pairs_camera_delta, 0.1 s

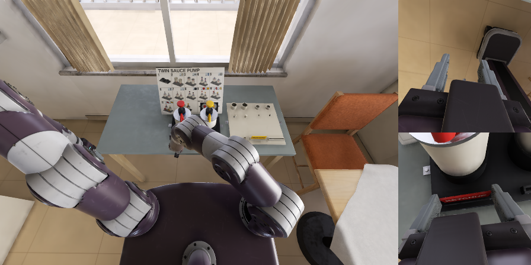R -104 10 964, 0 -23 97, 100 0 0, 94. L -464 120 693, 1 53 85, 100 -2 0, 54. Base. Head 0 58. Camera 868, 0 -53 -85

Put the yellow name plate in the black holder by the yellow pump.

R: position x=+7 y=+14 z=-23 rotation rx=+0.0 ry=+0.0 rz=+0.1 | L: position x=+0 y=+0 z=+0 | base forward=+0 left=+0 turn_left=+0.0
